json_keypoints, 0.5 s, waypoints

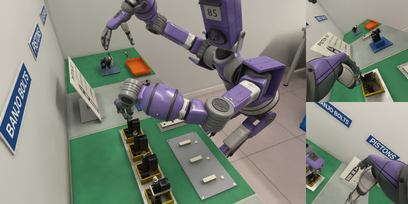R 586 -121 1182, 0 0 -100, 100 0 0, 96, tips 15 -12 123, 21 106 124, 4 106 125, -13 107 122. L 626 70 933, -1 0 -100, -19 98 0, 6, tips 14 -35 124, 24 -59 127, 6 -54 123, -10 -43 56. Base. Camera 733 726 1491, -26 -76 -59, -94 35 -4
{"right": {"points": [586.1, -120.7, 1301.9, 528.2, -120.7, 1181.9, 644.2, -120.7, 1182.0], "thumb": [14.9, -12.0, 123.1], "index": [21.1, 105.6, 124.2], "middle": [3.9, 106.3, 125.3], "ring": [-12.6, 106.7, 121.6]}, "left": {"points": [627.0, 70.1, 1052.7, 623.7, 82.7, 932.7, 628.7, 56.9, 932.7], "thumb": [13.9, -35.3, 123.9], "index": [24.0, -59.3, 126.6], "middle": [5.6, -54.0, 123.4], "ring": [-9.9, -43.4, 55.9]}, "base": [0.0, 0.0, 0.000]}

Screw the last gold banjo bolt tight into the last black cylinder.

{"right": {"points": [586.1, -120.6, 1302.0, 528.2, -120.6, 1181.9, 644.2, -120.6, 1182.0]}, "left": {"points": [626.8, 68.0, 1052.5, 613.7, 86.0, 932.7, 637.9, 51.5, 932.3], "thumb": [14.8, -28.4, 124.4], "index": [23.2, -66.8, 125.6], "middle": [6.6, -66.8, 125.6], "ring": [-9.9, -40.1, 62.7]}, "base": [0.0, 0.1, 0.000]}
